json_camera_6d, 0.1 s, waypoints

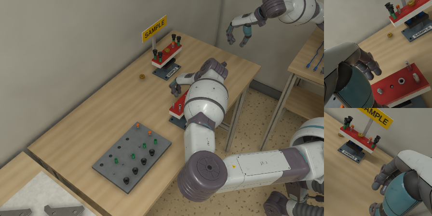R 365 -321 1463, 0 67 75, -80 -44 40, 28, tips 21 34 153, 34 82 155, 9 82 154. L 110 -53 1354, 0 65 76, 83 42 -36, 70, tips 22 -12 153, 34 -103 154, 9 -103 155. Camera 1123, 0 -66 -75
{"right": {"position": [0.365, -0.321, 1.463], "rotation": [-0.595, 0.601, -0.533, -0.804, -0.442, 0.398], "gripper": 0.028, "thumb": [0.021, 0.034, 0.153], "index": [0.034, 0.082, 0.155], "middle": [0.009, 0.082, 0.154]}, "left": {"position": [0.110, -0.053, 1.354], "rotation": [0.554, -0.633, 0.541, 0.833, 0.419, -0.362], "gripper": 0.070, "thumb": [0.022, -0.012, 0.153], "index": [0.034, -0.103, 0.154], "middle": [0.009, -0.103, 0.155]}}

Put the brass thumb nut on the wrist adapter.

{"right": {"position": [0.365, -0.321, 1.463], "rotation": [-0.590, 0.596, -0.545, -0.808, -0.443, 0.390], "gripper": 0.029, "thumb": [0.021, 0.034, 0.153], "index": [0.034, 0.083, 0.155], "middle": [0.009, 0.082, 0.154]}, "left": {"position": [0.109, -0.070, 1.335], "rotation": [0.559, -0.631, 0.538, 0.829, 0.423, -0.365], "gripper": 0.070, "thumb": [0.022, -0.013, 0.153], "index": [0.034, -0.103, 0.154], "middle": [0.009, -0.103, 0.155]}}
